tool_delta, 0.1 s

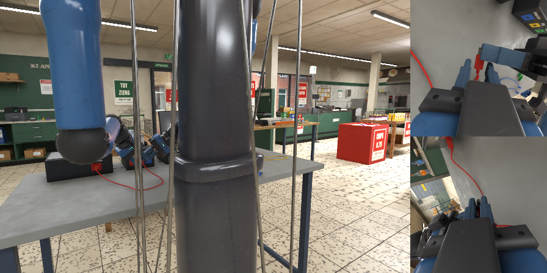R -278 237 934, -73 57 -37, 50 82 28, 12. L -270 240 899, 29 77 56, 72 -57 41, 32. Base. Camera 320, 0 15 99, 100 1 0

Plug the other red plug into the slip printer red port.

R500500500500500500488 L499500500500500500470 B500500500
